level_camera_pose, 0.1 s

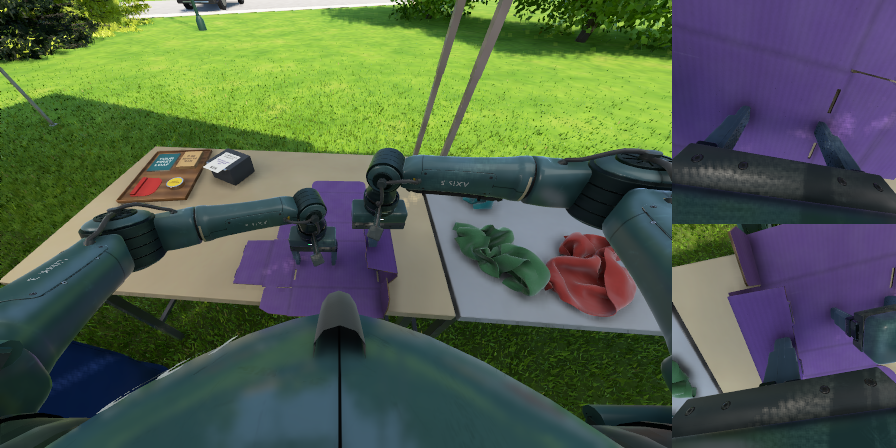R 91 443 334, 1 100 0, -100 1 1, 0. L -56 536 339, 0 100 0, -100 0 2, 88. Base. Head 1 49. Camera 551, 0 75 66, 100 0 0
R523611334501600500400501501000 L486634335500600500400500502088 B500500500 E500500

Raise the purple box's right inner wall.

R520609334500600500400500501000 L486637335500600500400500503088
